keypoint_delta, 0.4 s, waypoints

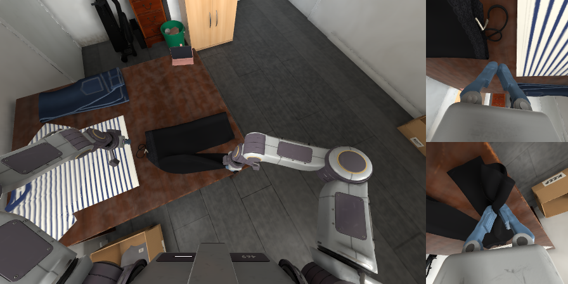R 71 632 136, -21 98 0, -1 0 -100, 3. L -387 591 231, 2 94 34, -100 0 7, 0. Base. Head 0 69. Camera 1326, 0 93 36, 100 0 0

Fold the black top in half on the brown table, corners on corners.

R502506504500501498499500489 L500500500 B500500500 E500500
